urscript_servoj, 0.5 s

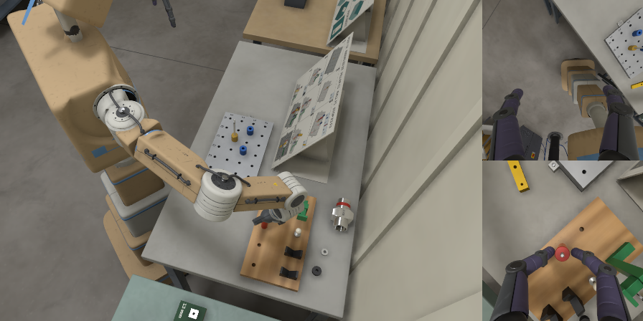R joints 94 78 -122 75 -62 28 93, 288 -535 108, 2 34 -94, 100 -7 -1, 26, tips 0 -21 146, 0 21 147. L joints 136 27 -107 107 -84 40 -104, 347 217 396, 0 0 -100, 0 -100 0, 126, tips 0 75 146, 0 -74 147. Torso joints 664. Base. Camera -55 -905 1207, 30 46 -84, 84 -55 0
servoj([1.6391, 1.3648, -2.1330, 1.3156, -1.0754, 0.4823, 1.6300]) # right
rq_move(203) # right
set_thumb([0.000, -0.021, 0.146]) # right
set_index([0.000, 0.021, 0.147]) # right
servoj([2.3670, 0.4797, -1.8691, 1.8707, -1.4612, 0.6897, -1.8190]) # left
rq_move(0) # left
set_thumb([0.000, 0.075, 0.146]) # left
set_index([0.000, -0.074, 0.147]) # left
set_torso([0.664])
set_base([0.000, 0.000, 0.0000])

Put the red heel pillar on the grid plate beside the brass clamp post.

servoj([1.6022, 1.3570, -2.1332, 1.3080, -1.0323, 0.4843, 1.6402]) # right
rq_move(254) # right
set_thumb([0.000, 0.008, 0.132]) # right
set_index([0.000, -0.018, 0.126]) # right
servoj([2.3670, 0.4788, -1.8692, 1.8698, -1.4614, 0.6901, -1.8191]) # left
set_base([0.000, 0.000, 0.0003])
